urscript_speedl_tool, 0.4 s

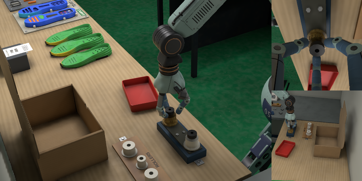R 59 786 1000, 1 100 0, -99 1 15, 34, tips 0 -26 147, 22 12 146, -21 12 146. Camera 876, -4 57 82, 100 7 0

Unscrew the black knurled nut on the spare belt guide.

speedl(in_tool([0.000, 0.000, 0.000, 0.00, 0.00, 1.94]), a=5)
rq_move(194)
set_thumb([0.000, 0.000, 0.000])
set_index([0.000, 0.000, 0.000])
set_middle([0.000, 0.000, 0.000])
